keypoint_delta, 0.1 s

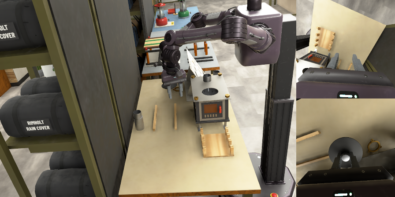R 29 922 1874, 0 100 0, 30 0 95, 25. L 45 666 1215, 0 100 0, -98 0 -19, 44. Base. Camera 1061, -7 48 87, 99 14 0

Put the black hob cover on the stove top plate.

R506442473513500523490500477 L500500500 B500500500
